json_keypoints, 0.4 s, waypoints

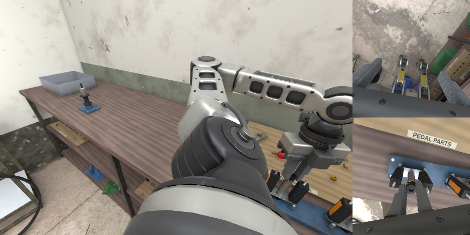R -171 -406 127, 0 0 -100, -99 -11 0, 18. L 452 109 357, 0 0 -100, 0 -100 0, 110. Base. Head -74 32. Camera 64 -86 457, 23 -82 -52, -96 -27 0
{"right": {"points": [-170.5, -405.4, 247.3, -151.6, -403.7, 127.3, -189.5, -407.9, 127.3]}, "left": {"points": [452.0, 108.8, 477.1, 452.1, 43.7, 357.1, 451.9, 173.7, 357.0]}, "base": [0.0, 0.0, 0.000], "head": [-1.299, 0.550]}

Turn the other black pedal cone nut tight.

{"right": {"points": [-171.3, -405.7, 247.2, -159.7, -416.7, 127.3, -181.8, -395.0, 127.2]}, "left": {"points": [451.9, 109.0, 477.2, 452.1, 43.9, 357.2, 451.9, 173.9, 357.1]}, "head": [-1.297, 0.550]}
